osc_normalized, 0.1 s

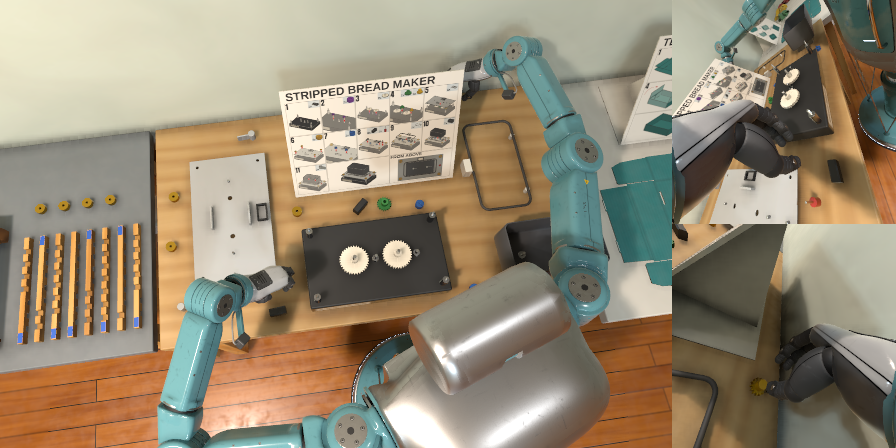R 664 -423 69, 0 0 -100, 73 69 0, 30, tips 15 24 125, 24 69 126, 6 69 125. L 423 241 143, 1 1 -100, -14 99 0, 26, tips 15 -27 124, 24 -67 126, 7 -68 125. Base. Camera 183 224 1195, 28 -16 -95, -50 -86 0

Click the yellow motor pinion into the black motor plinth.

[-0.004, -0.013, -0.050, 0.000, 0.000, 0.000, 0.38, 0.000, 0.000, 0.000, 0.000, 0.000, 0.000, 0.000, 0.000, 0.000, 0.000, 0.000, 0.000, 0.000, 0.000, 0.000, 0.47, 0.000, 0.000, 0.000, 0.000, 0.000, 0.000, 0.000, 0.000, 0.000, 0.000, 0.000, 0.000]
